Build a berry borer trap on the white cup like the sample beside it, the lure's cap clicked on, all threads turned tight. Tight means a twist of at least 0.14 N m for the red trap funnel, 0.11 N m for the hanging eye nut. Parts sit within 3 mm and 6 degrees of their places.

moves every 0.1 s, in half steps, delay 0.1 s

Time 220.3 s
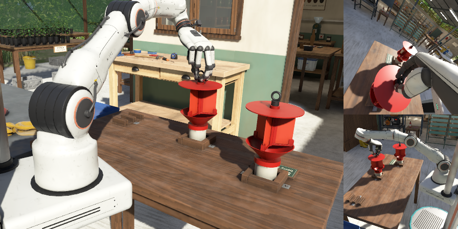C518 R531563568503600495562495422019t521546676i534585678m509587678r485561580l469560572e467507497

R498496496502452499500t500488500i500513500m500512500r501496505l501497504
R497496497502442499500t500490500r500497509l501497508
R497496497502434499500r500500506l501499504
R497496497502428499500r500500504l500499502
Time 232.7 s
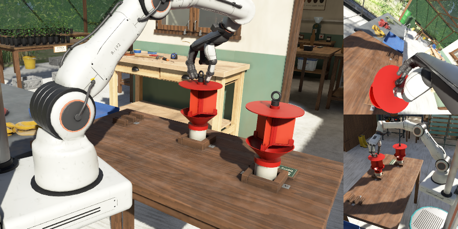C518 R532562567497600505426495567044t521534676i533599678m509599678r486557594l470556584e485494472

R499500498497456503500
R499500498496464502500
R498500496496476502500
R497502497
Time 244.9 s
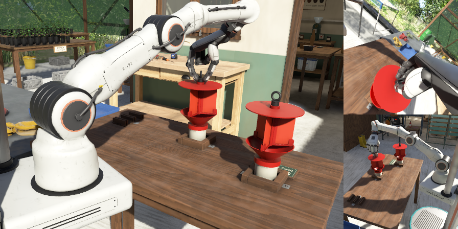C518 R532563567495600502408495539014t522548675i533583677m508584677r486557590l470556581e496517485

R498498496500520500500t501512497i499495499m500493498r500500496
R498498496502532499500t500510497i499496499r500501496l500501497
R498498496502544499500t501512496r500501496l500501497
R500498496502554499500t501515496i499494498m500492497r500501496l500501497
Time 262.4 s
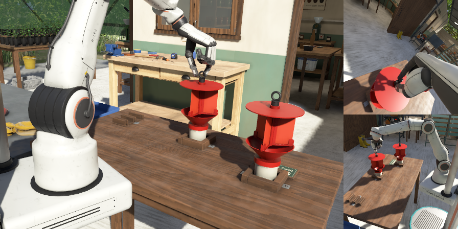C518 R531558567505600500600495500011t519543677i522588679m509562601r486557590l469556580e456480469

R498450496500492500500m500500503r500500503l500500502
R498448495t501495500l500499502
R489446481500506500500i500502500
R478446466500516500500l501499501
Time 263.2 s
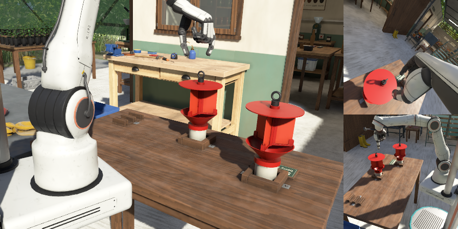C518 R525536558506600501599494489038t521525677i521607678m509562605r486557594l470556585e452475460

R489486481496510502500
R496494491
hold
hold
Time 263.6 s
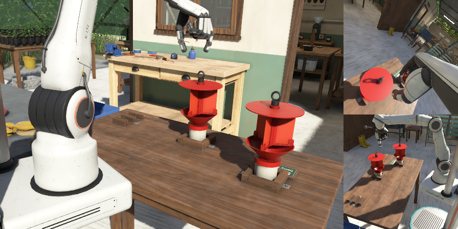C518 R523534555506600499598494483038t521525677i521607678m509562605r486557594l470556585e451474458

hold
hold
hold
R500500496
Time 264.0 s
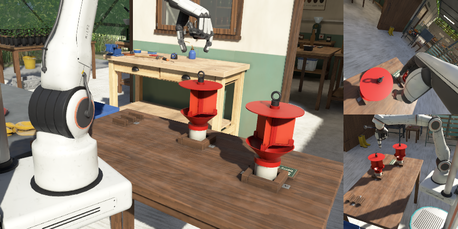C518 R523534555506600499598494483038t521525677i521607678m509562605r486557594l470556585e451475459

hold
hold
hold
hold
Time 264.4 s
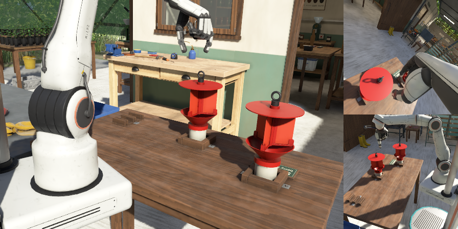C518 R523534555505600499598494483038t521525677i521607678m509562605r486557594l470556585e451475459

hold
hold
hold
hold
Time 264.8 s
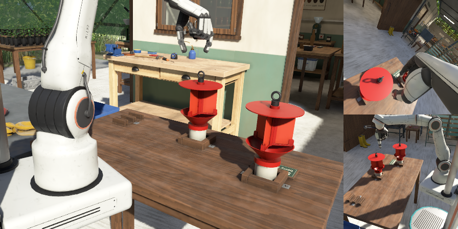C518 R523534555505600499598494483038t521525677i521607678m509562605r486557594l470556585e451475459

hold
hold
hold
hold
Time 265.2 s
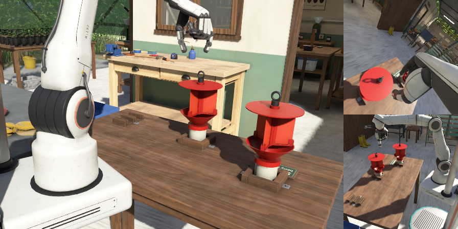C518 R523534555505600499598494483038t521525677i521607678m509562605r486557594l470556585e451475459

done
